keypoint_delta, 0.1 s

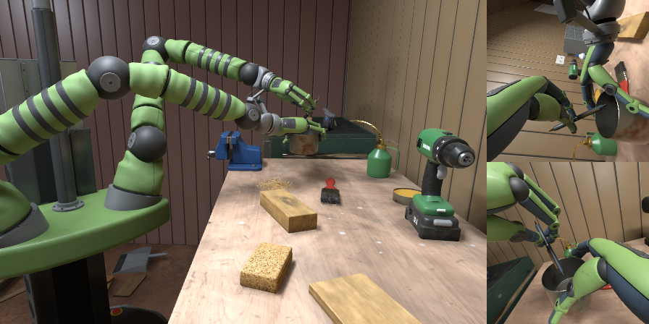R 195 203 1113, 37 57 73, 93 -22 -30, 102, tips 16 -18 141, 23 99 144, 6 98 144. L 218 105 1127, 80 60 -3, -18 29 94, 7, tips 14 -29 147, 23 -51 145, 6 -52 144. Camera 335, 0 24 97, 100 0 0

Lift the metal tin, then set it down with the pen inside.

R500500500550488484450512516t501531507i498473498m500483499 L499528501495504484492507498t501494500i499504499m500503499
